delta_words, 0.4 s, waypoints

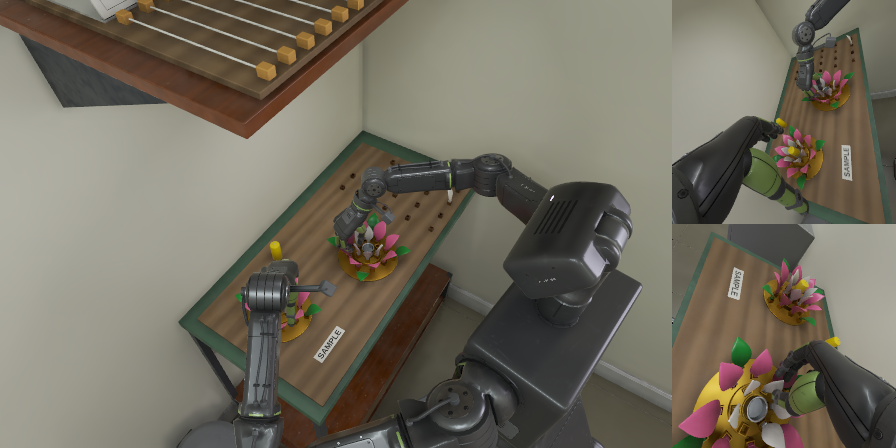R 8 1092 805, 16 98 9, -88 19 -44, 17, tips 15 31 125, 24 63 126, 6 63 126, -10 41 60, -22 40 54. L -133 882 513, 0 100 0, 2 0 -100, 96, tips 15 12 123, 21 -106 124, 4 -106 125, -13 -107 122, -28 -104 102. Base. Camera 1192, -3 78 63, 100 4 0

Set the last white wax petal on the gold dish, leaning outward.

R right 2 up 27 away 2 cw 3 open 1t500499500i500501500m500500500r500498504l501498505 L right 0t500500500 B500500500
